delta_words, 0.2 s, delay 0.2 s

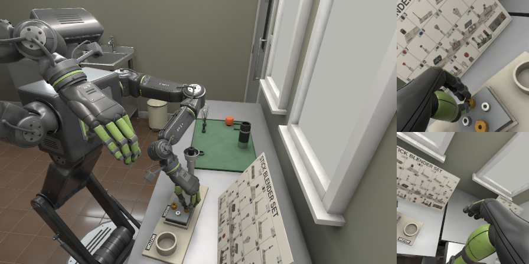R -171 279 406, 0 100 0, 92 0 -39, 96, tips 15 -12 123, 21 106 124, 4 106 125, -13 107 122, -28 104 102. L -20 646 582, 0 100 -1, -93 0 36, 6, tips 14 -38 124, 24 -56 125, 6 -62 129, -9 -40 66, -21 -39 60. Base. Camera 721, 2 51 86, 100 -3 0

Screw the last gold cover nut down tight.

R left 1 up 1 tipaway 0 L up 1 near 1 ccw 45 close 3t500500500i500500500m500505497r500500500l500500500 B500500500
